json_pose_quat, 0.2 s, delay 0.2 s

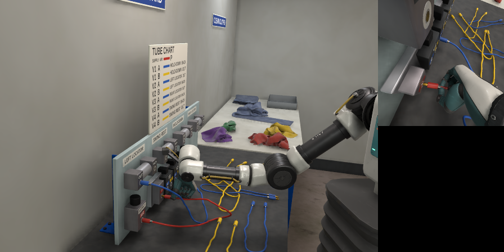R 585 -403 889, 42 14 -89, -44 -83 -34, 0, tips 16 40 106, 19 56 108, 6 45 61, -10 44 55, -22 43 50. Base. Camera 633 764 1510, -8 -96 -26, -100 7 3
{"arm": {"position": [0.585, -0.403, 0.889], "rotation": [0.129, -0.938, 0.259, -0.191], "gripper": 0.000, "thumb": [0.016, 0.040, 0.106], "index": [0.019, 0.056, 0.108], "middle": [0.006, 0.045, 0.061], "ring": [-0.010, 0.044, 0.055], "little": [-0.022, 0.043, 0.050]}, "base": [0.000, 0.000, 0.000]}

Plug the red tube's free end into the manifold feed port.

{"arm": {"position": [0.589, -0.404, 0.889], "rotation": [0.129, -0.938, 0.258, -0.192], "thumb": [0.019, 0.056, 0.096], "index": [0.022, 0.041, 0.099], "middle": [0.006, 0.045, 0.062], "ring": [-0.011, 0.043, 0.056], "little": [-0.022, 0.042, 0.050]}}
